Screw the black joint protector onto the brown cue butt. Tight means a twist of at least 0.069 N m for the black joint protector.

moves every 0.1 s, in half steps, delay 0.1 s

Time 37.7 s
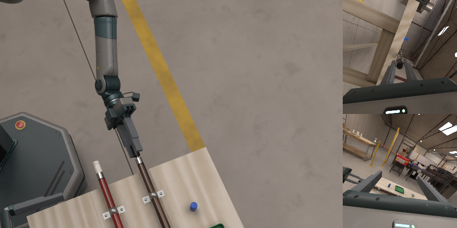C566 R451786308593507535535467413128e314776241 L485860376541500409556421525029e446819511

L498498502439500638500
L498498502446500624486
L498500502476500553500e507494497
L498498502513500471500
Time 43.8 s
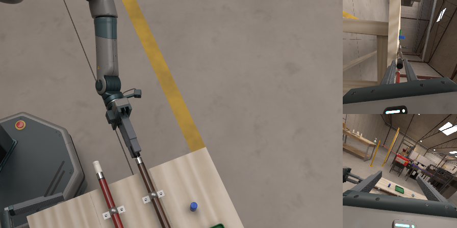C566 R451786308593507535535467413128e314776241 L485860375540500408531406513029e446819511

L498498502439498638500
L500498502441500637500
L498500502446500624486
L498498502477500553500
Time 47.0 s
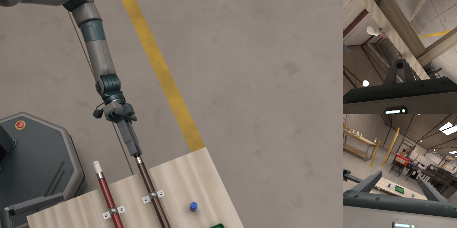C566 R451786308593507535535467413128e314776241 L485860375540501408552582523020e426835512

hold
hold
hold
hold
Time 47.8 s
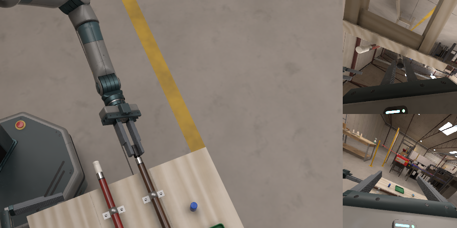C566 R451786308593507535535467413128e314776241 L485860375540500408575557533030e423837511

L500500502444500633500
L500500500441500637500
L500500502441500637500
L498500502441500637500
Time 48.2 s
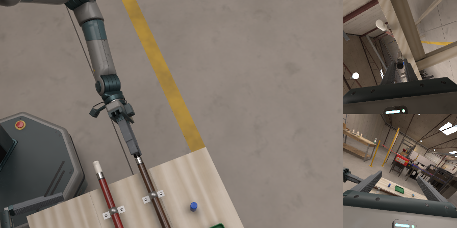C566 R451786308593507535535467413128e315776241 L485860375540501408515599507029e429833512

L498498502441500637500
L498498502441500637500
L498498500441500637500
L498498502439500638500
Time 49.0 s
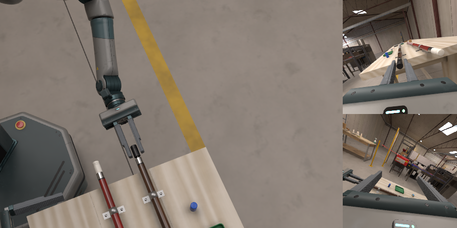C566 R451786308593507535535467413128e314776241 L485860375540500408408507460029e441823512

L498496500441500637500
L498498502439500638500
L498498502439500638500
L498500502439500638500
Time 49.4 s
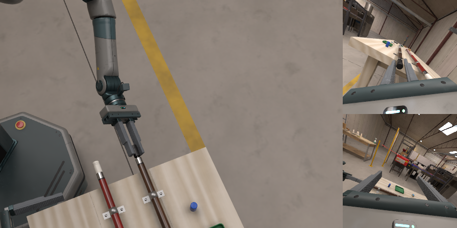C566 R451786308593507535535467413128e314776241 L485860375540500408434431472029e444821511

L498498502441500637500
L500498500441500637500
L498498500441500639500
L498498500441500639500
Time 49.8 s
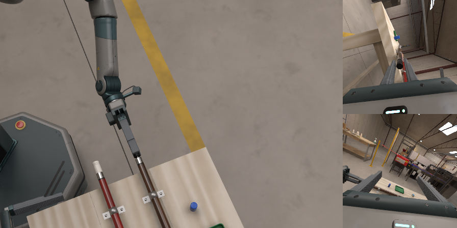C566 R451786308593507535535467413128e314776241 L485860375540500408502400502029e446820511

L498498502439500640500e513488495
L498498502439500638500
L498498502441500637500
L500498500441500637500
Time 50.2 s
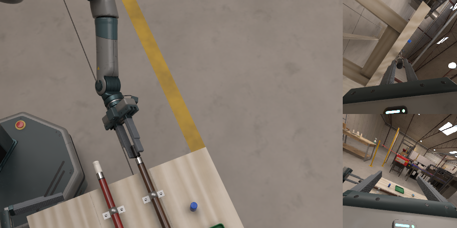C566 R451786308593507535535467413128e314776241 L485860375541500409570436531029e448818510

L500498500446500624486
L498498502477500553500
L498498502513500471500
L498498502541500405500e500504498
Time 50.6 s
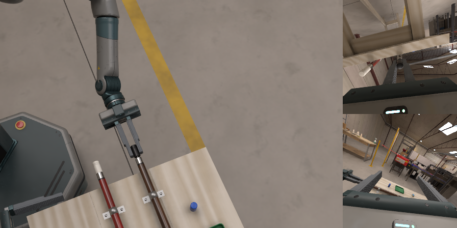C566 R451786308593507535535467413128e314776241 L485860375540501409591490540020e448817510

L498498502553500374494
L498498502560500365500
L498498502559500363500
L498498502559500363500
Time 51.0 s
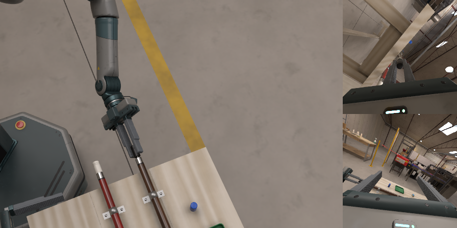C566 R451786308593507535535467413128e314776241 L485860375540500409562427527020e448818510

L498498502559500363500e494506499
L498498502561500360500
L498498502561500360500
L498498502561500360500
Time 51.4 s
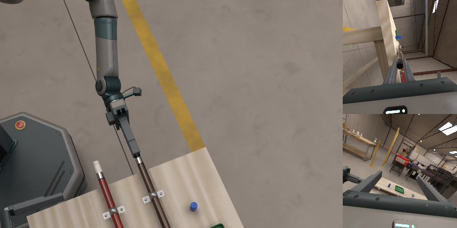C566 R451786308593507535535467413128e314776241 L485860375540500408492400497020e446819510

L498498502559500363500
L498498502559500363500
L498498502559500363500e490510502
L498498502561500362500
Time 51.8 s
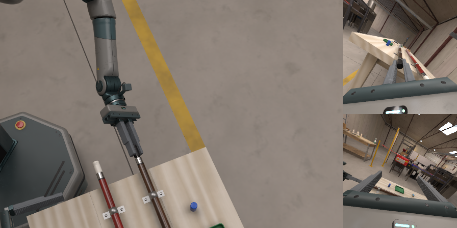C566 R451786308593507535535467413128e314776241 L485860375540500408427440468020e444821511

L498498502561500362500
L498498502561500362500
L498498502561500362500
L498498502559500363500
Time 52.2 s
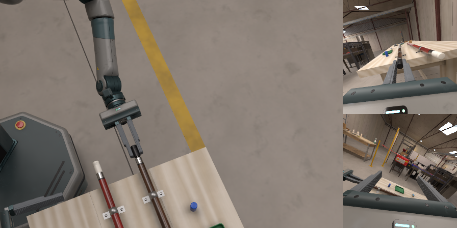C566 R451786308593507535535467413128e314776241 L485860375540500408410519461020e442823512

L498498502559500363500
L498498502561500362500
L498498502561500360500
L498498502561500360500
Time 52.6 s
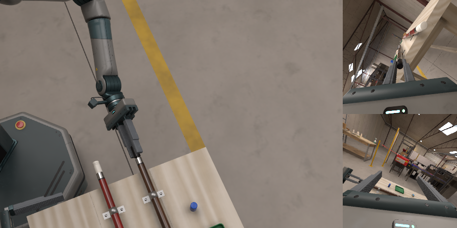C566 R451786308593507535535467413128e314776241 L485860375540501408452585480020e437827512

L498498502561500362500
L498498502561500362500
L498498502561500362500
L498498502561500362500
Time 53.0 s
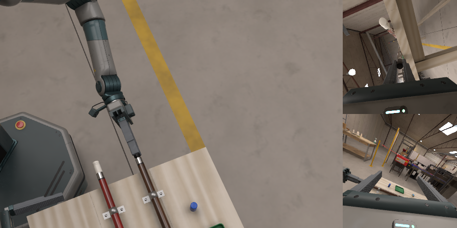C566 R451786308593507535535467413128e314776241 L485860375540501408527596512020e430832512

L498498502559500369500
L498498502543500404500
hold
hold
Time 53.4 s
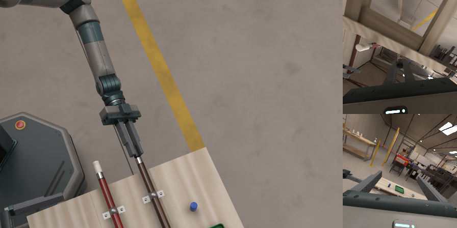C566 R451786308593507535535467413128e314776241 L485860375540501408578552534020e424837511

hold
hold
hold
L498498502482500542510
L498498502463500584509
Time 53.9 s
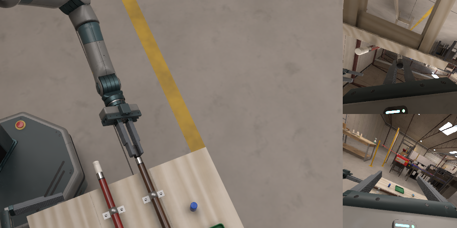C566 R451786308593507535535467413128e314776241 L485860375540501408580548535020e423837511

L498500502447500620500
L500498502444498633500
L500500502442500637500
L498498502441500637500
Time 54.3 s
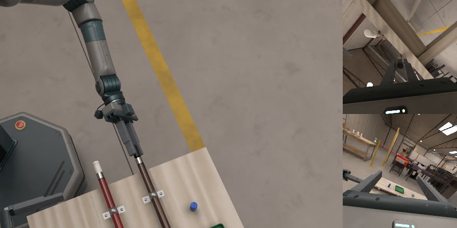C566 R451786308593507535535467413128e314776241 L485860375540500408543588519029e428834512

L498498502441500637500
L498500502441500637500
L500498502441500637500
L498498500439500638500
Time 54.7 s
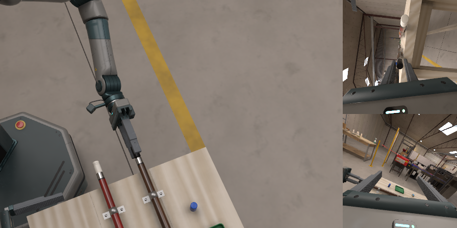C566 R451786308593507535535467413128e315776241 L485860375540501408468594487029e435828513

L498498500439500638500
L498498500439500638500
L498498502441500637500
L500498502441500637500
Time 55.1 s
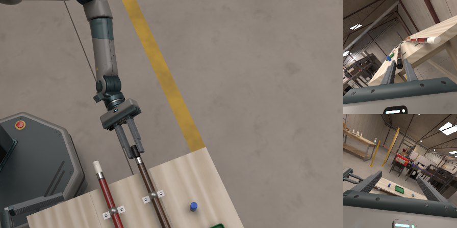C566 R451786308593507535535467413128e314776241 L485860375540500408415537463029e440824512

L498498502441500637500
L500498500439500638500e523484492
L498498500439500638500
L500496500439500638500
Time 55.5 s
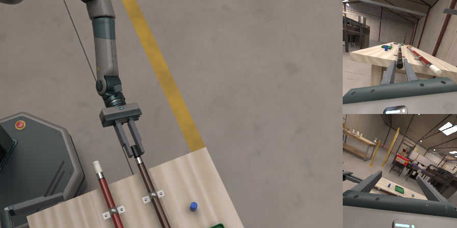C566 R451786308593507535535467413128e314776241 L485860375540500408417456464029e444822511

L498498502441500637500
L500498502441500637500
L498500502441500639500
L498498500441500639500
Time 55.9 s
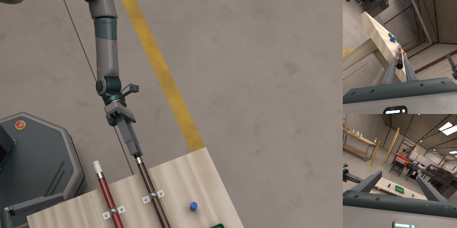C566 R451786308593507535535467413128e314776241 L485860375540500408474404489029e446820510

L498498502441500637500
L498498502441500637500e511492494
L498498502439498638500
L500498500439498638500
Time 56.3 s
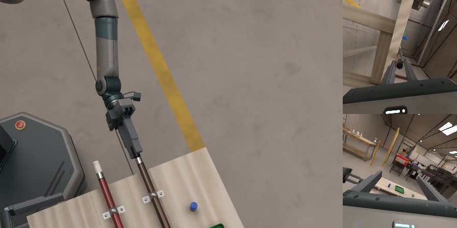C566 R451786308593507535535467413128e314776241 L485860375540500408548415521029e447819510

L498498500439500638500
L498498500446500624486e511490496
L498498502477500553500
L498498502513500471500
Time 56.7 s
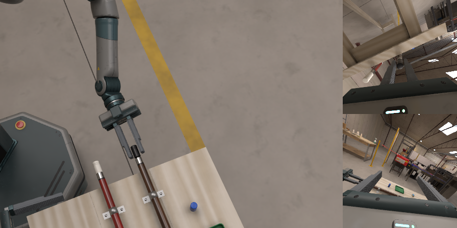C566 R451786308593507535535467413128e314776241 L485860375541500409590481540024e448818510

L498498502541500405500
L498498502556500375500
L498498500560500365494
L498498500559500363500e496506499
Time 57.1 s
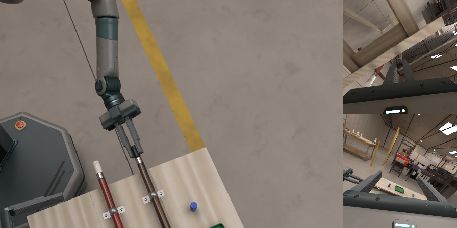C566 R451786308593507535535467413128e314776241 L485860375541500409580451535020e448818510

L498498500559500363500
L498498502559500363500
L498498502561500362500
L498498502561500360500
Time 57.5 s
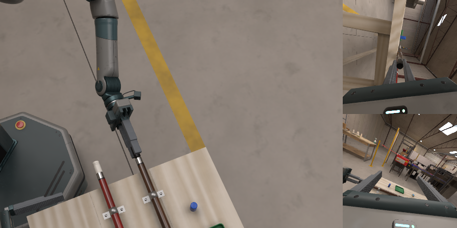C566 R451786308593507535535467413128e314776241 L485860375541500409521403509020e447819510

L498498500561500360500e494506501
L498498500561500362500
L498498500559500363500
L498498500559500363500
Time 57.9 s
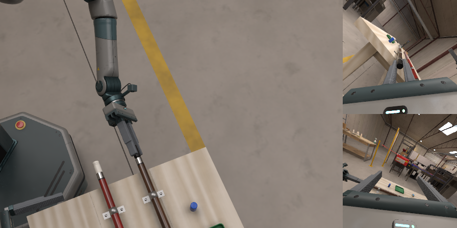C566 R451786308593507535535467413128e314776241 L485860375540500408447418477020e446820510

L498498500561500362500
L498498500561500362500
L498498500561500362500
L498498500561500362500
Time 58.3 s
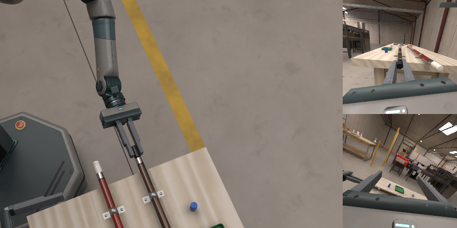C566 R451786308593507535535467413128e314776241 L485860375540500408409488460020e443822511

L498498502561500362500
L498498502561500362500
L498498502561500362500
L498498500561500362500e476520501
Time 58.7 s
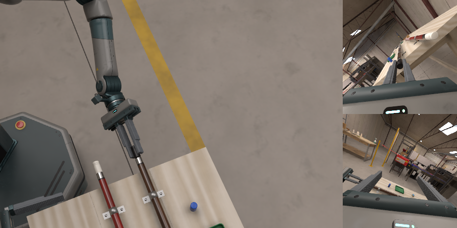C566 R451786308593507535535467413128e314776241 L485860375540500408431565470020e439825512

L498498500561500362500
L498498500561500362500
L498498500561500362500
L498498500561500362500e450538495
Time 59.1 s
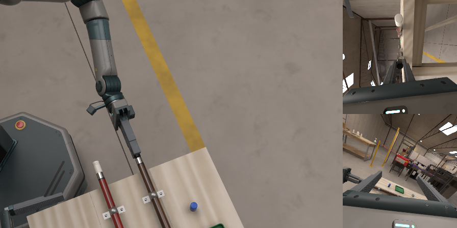C566 R451786308593507535535467413128e314776241 L485860374540500408498600500020e435829512

L498498500561500362500e439546491
L498498502559500369500
L498498502543500404500
hold
